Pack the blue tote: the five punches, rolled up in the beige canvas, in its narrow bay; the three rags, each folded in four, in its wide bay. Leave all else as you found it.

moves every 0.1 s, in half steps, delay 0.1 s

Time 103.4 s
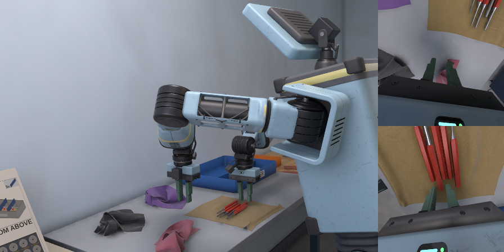C508 R547634631500600500418500557024e600554680 L489618589500600500580500440026e487529521

R500520500
R500514500
hold
hold
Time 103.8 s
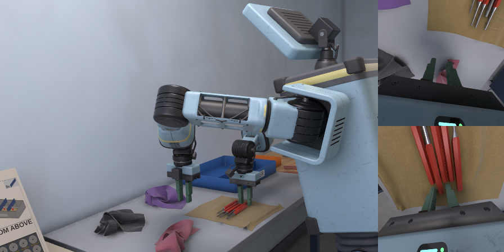C508 R547637631500600500418500557024e600557679 L489618589500600500580500440026e487529521

hold
R500500500500500500476
hold
hold
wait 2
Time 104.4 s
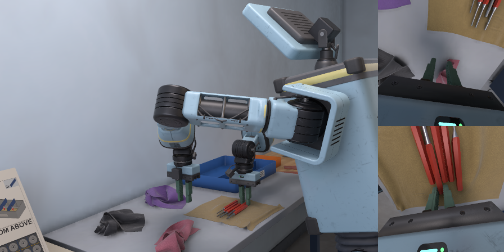C508 R547637631500600500418500557013e600557679 L489618589500600500580500440026e487529521

hold
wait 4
R500492500
R500484500
R500482500
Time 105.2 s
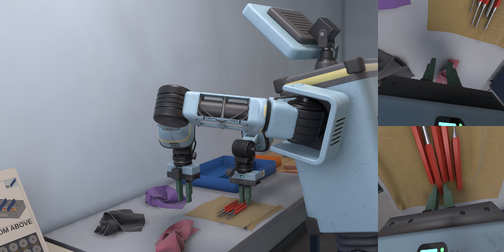C508 R547636631500600501418500557013e600556680 L489618589500600500580500440026e487529521

R500484500
R499484498
R499486498498500501500
R500492500
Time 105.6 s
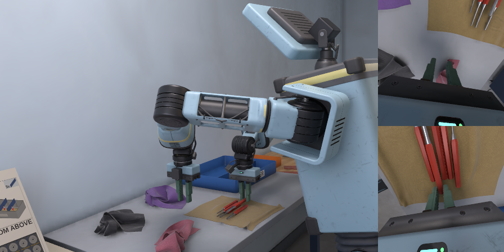C508 R546633631500600501418500557013e600554680 L489618589500600500580500440026e487529521

R498496501
R493496498
R489498496
R484500492e484494490
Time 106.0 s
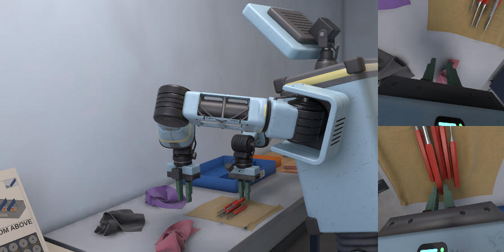C508 R546632631500600500418500557013e600554680 L489618589500600500580500440026e487529521

R477500490500502500500
R473498488
R474500490
R479500493
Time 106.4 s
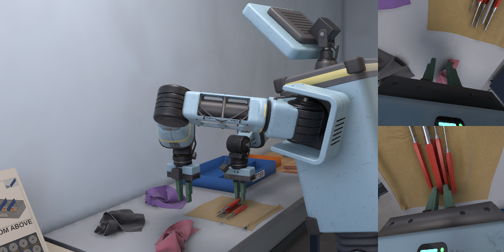C508 R541632629500600500418500558013e596553677 L489618589500600500580500440026e487529521

R486500496498502501500
R493500498
R499502498
R500506500500500500500
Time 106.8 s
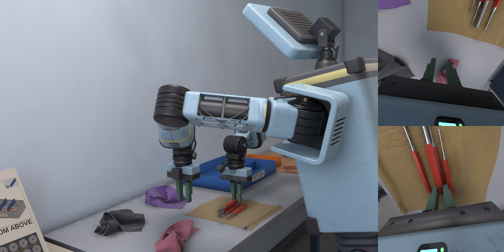C508 R538632628500600500419500558013e594554676 L489618589500600500580500440026e487529521

R500508500
hold
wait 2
R500500500
R500504500
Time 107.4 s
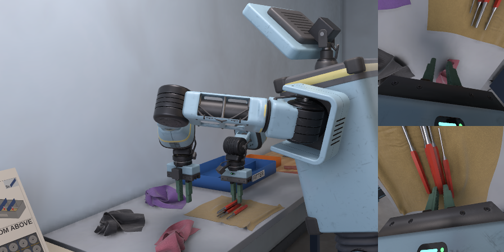C508 R538633628500600500419500558013e594555675 L489618589500600500580500440026e487529521

R500506500
R501504502
R501502502
hold
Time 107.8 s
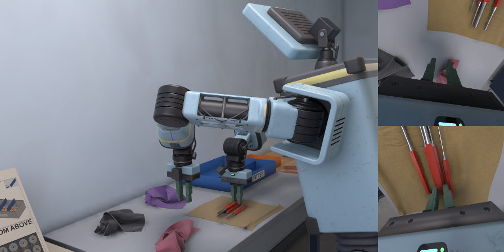C508 R538634628500600500419500558013e594555675 L489618589500600500580500440026e487529521

hold
hold
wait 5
R500500500500500500507
hold
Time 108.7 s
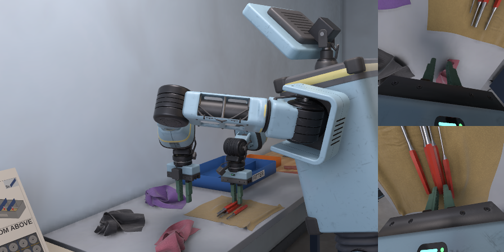C508 R538635628500600500419500558013e594555675 L489618589500600500580500440026e487529521

R499500498500500500510
R499500498500500500507
R500500500
hold
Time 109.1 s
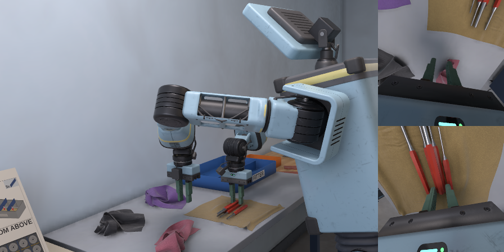C508 R538635628500600500419500558021e593555675 L489618589500600500580500440026e487529521

hold
hold
R500490500
R501480502
R501478502
